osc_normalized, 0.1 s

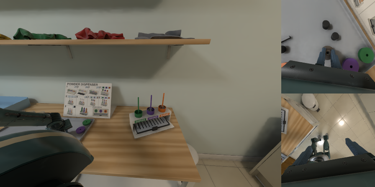R 404 -255 497, 0 0 -100, 0 -100 0, 110. L 182 726 34, 11 49 -86, 98 -21 1, 17. Base. Head 34 27. Camera 105 52 551, 74 50 -45, 56 -83 0

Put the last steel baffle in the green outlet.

[0.000, 0.000, 0.000, 0.000, 0.000, 0.000, -1.00, -0.002, -0.001, 0.058, 0.000, 0.000, 0.000, 0.84, 0.000, 0.000, 0.000, 0.000, 0.000]
